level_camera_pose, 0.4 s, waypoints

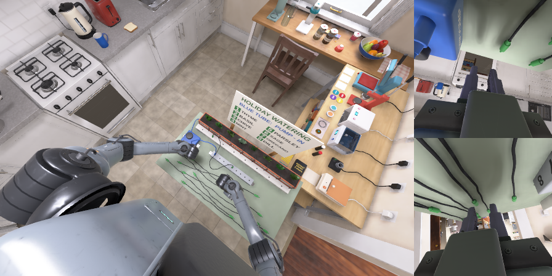R 203 955 -79, 54 72 -43, 66 -5 75, 25. L -207 939 252, -57 72 38, -51 5 -86, 21. Base. Camera 1891, 0 95 32, 100 0 0
R551739230554572457566495575025 L448735313443572538449505414021 B500500500

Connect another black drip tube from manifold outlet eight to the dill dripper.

R552740227558567453563500578025 L442740316438567541444500417021
